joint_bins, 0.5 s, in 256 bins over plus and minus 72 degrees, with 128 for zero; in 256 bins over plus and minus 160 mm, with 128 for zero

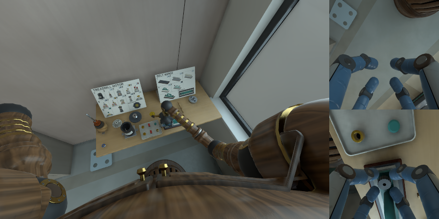R joints 62 19 -96 103 19 -100 89, 519 -104 874, 0 -1 -100, 62 -78 0, 38, tips 0 -27 179, 27 0 178, -1 30 179, -27 0 178. L joints 37 75 99 140 -74 -96 -88, -8 594 1174, 0 0 -100, 0 -100 0, 40, tips 0 30 179, 30 0 179, 0 -29 179, -30 0 179. Torso joints 570. Base. Head -10 58. Camera 102 -9 1799, 52 -10 -85, -18 -98 0

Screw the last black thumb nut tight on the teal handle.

124 142 120 129 141 134 94 46 128 128 128 128 128 128 128 126 128 128 128 128 128 128 128 128 128 128 128 52 128 128 128 128 128 128 128 128 128 128 128 128 128 128 128 128 128 128
